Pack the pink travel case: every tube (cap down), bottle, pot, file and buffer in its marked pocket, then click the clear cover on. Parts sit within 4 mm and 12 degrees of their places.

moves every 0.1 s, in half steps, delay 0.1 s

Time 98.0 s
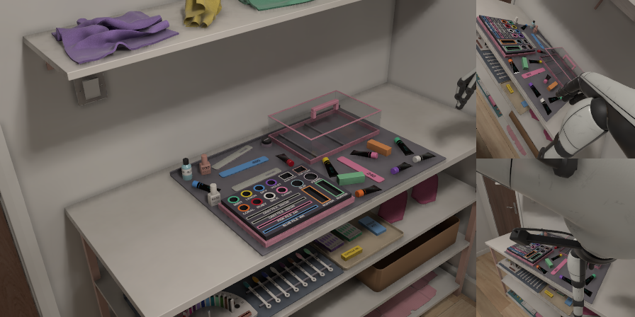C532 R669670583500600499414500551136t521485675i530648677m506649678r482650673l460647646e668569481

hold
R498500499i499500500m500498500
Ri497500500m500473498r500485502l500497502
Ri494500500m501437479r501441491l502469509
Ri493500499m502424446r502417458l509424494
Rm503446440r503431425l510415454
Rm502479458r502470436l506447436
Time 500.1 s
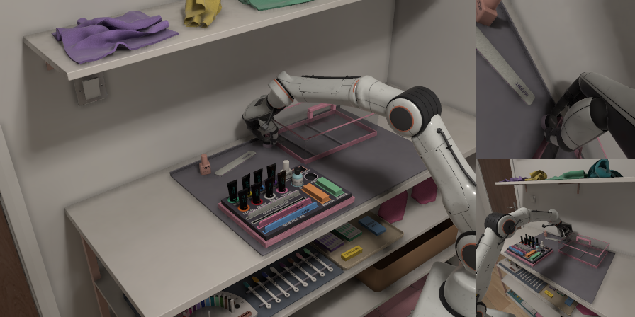C532 R515719641525592530423500564014t521541677i522591678m509563591r486559581l469559573e596642529

hold
R501480498
R503464495499502502500
R512450468492516509500
R525448436485530514500
R537452408485538517500
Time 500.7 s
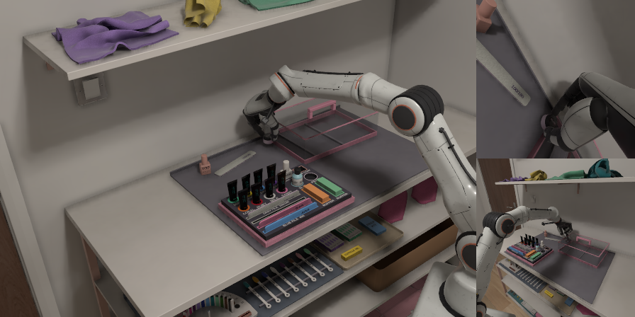C532 R516714638524594526427500568014t521541677i522591678m509564589r486560580l469560572e597639527

R545468394486542515500
R555484390490542508500
R557492390493540503500
R559496391496538500500
R560496389497536498500
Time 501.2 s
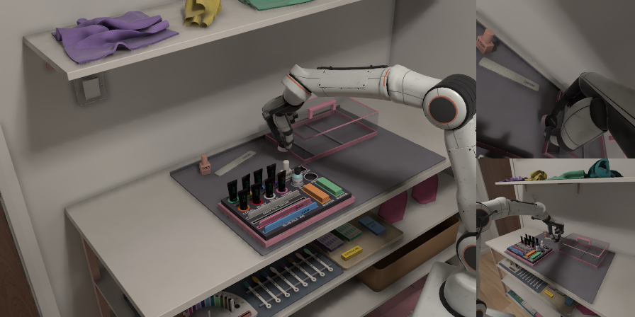C532 R528706610517598510456499590014t521541677i522591678m509564589r486560580l469560572e611626508

R561496392497536498500
R558496397495536497500
R548496417495528497500
R532498442497520498500
R518500471
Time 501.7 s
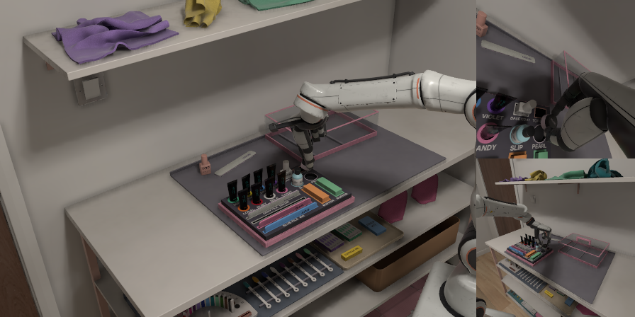C532 R543705583517598504487499599014t521541677i522591678m509564589r486560580l469560572e625620493

hold
hold
hold
R500500500498500499500
hold
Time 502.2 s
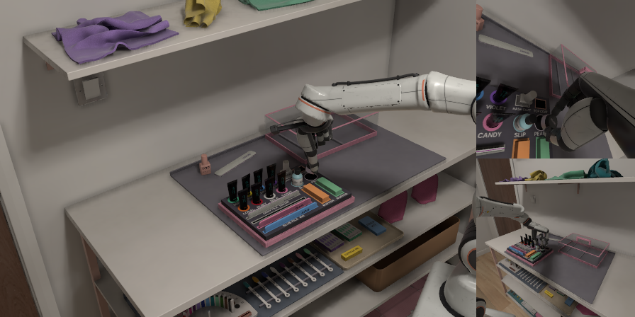C532 R545705579519598502491500600014t521541677i522591678m509564589r486560580l469560572e626620491

R499506502499500497500
R493518503501502494500
R493524503502502492500
R497520501502500497500
R503512499
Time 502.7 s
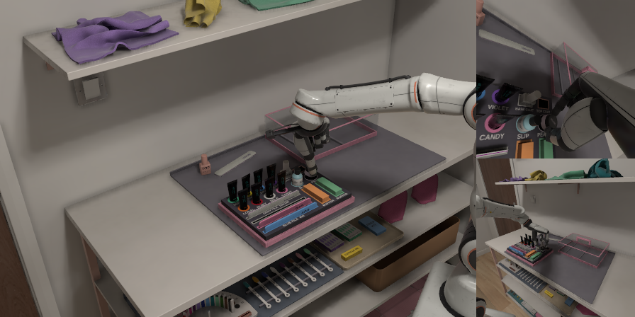C532 R544709580523597502492500600014t521541677i522591678m509564589r486560580l469560572e622621494

R507506500
R509502501
R509500501
R504502500501500494500
R497504498501500482500
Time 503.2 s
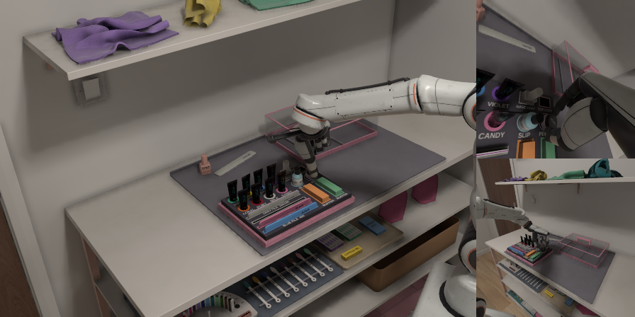C532 R545711580522597502492499600014t521541677i522591678m509564589r486560580l469560572e623621493

R489508498501500475500
R488510497502500473500
R489510498502500478500
R494506499
R498504499
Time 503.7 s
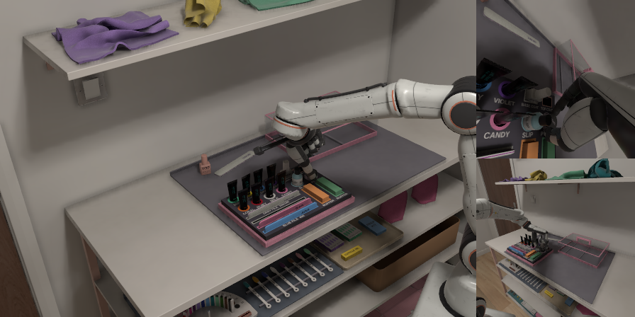C532 R543712580541591504491499600014t522541677i522591678m509564589r486560580l469560572e612623498

hold
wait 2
Rt500508498i501492498
Rt501500500i500499500
Rt500499500i500501500
Rt500499500i500502500
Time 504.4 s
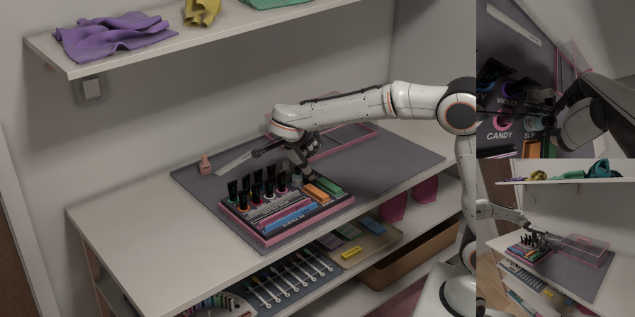C532 R543713580542591504491499600015t522541677i522591679m509564589r486560580l469560572e611624498

Rt500498500i500502500
Rt500497500i500502500
Rt500491500i500508500m500499506r500500504l501497503
Rt500489500i500511500r500498505l500498504
Rt500492500m500499508r500496506l501497508
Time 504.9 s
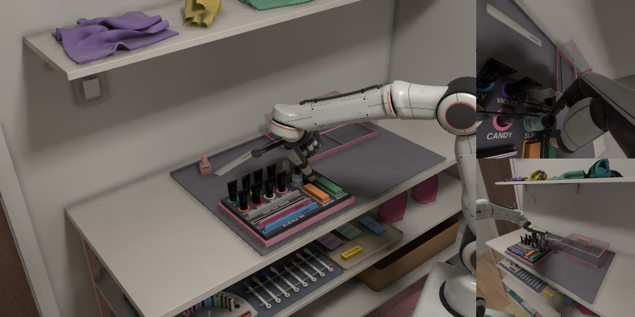C532 R543713580542591504491499600022t521536677i522596679m509563590r486560581l469559573e611624498

Rt500497500m499500509r500498508l500499505
Ri500500499m499500508
Rm500500506r500501505l501500502
Rm500500503r500500503l501500502
Rm500500502r500500503l501500502
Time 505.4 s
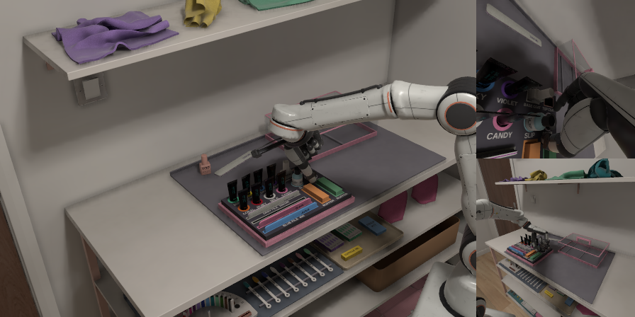C532 R543713580542591504491499600034t521528677i522605678m509562603r486557591l469556581e611624498

Rl500500503
hold
R503484499
R503462499
R503448499
R503448499
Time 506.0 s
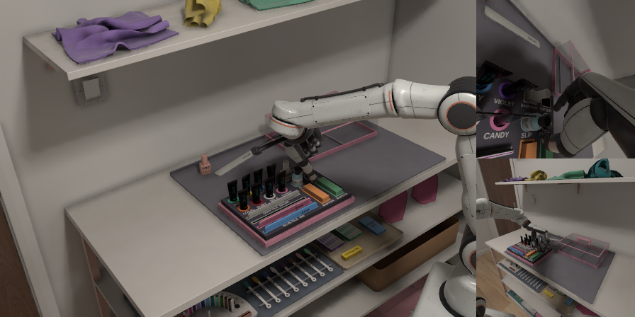C532 R543709580542591504491499600033t521528677i522605678m509562605r486557594l469556584e612623498

R503462499
R500484500
R500496500
hold
hold
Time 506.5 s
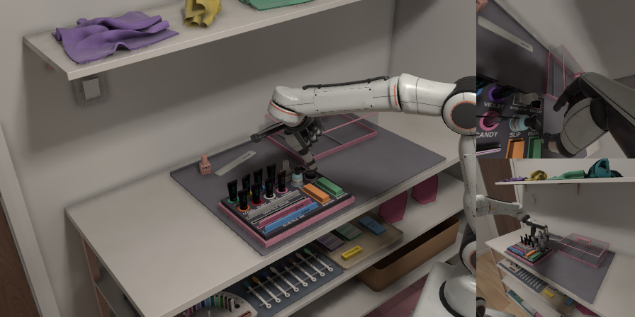C532 R543702580542591504491499600033t521528677i522605678m509562605r486557594l469556584e614623497

R479476504499494509500t500505500i500496500
R450454509497486521500
R424444517497484528500
R407456526496484530500t500502500
R396478533496486526500t500507499i500494499m500500498r500500497l501500498
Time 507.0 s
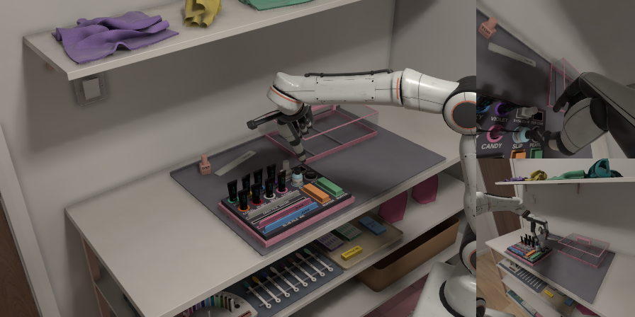C532 R532694582530595505484500599027t521533677i522601678m509562605r486557594l469556584e614623497

R390496539497488521500t500501500i499500500m500500501r499500500l501500500
R389512540496490519500t500505499i500495500m500500499r500500499l501500499
R393520543497492517500t500497500i500501500m500500502r500500501l500499501
R390522543497492517500t500497500
R391522544498492515500l500500501
